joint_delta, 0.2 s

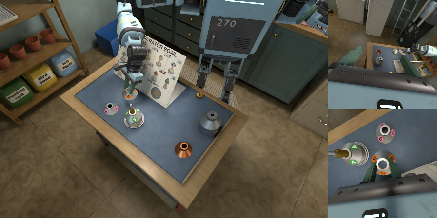R joints 102 73 -110 103 -115 68 77, 461 -491 124, 28 -24 -93, -64 -76 0, 35. L joints 82 54 -26 125 -93 74 30, 421 184 521, 64 -66 -39, -67 -73 13, 110. Torso joints 514. Base. Camera 1064 -186 903, -55 -11 -83, -19 98 0

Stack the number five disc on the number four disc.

R530472532465547529418465 B500500500
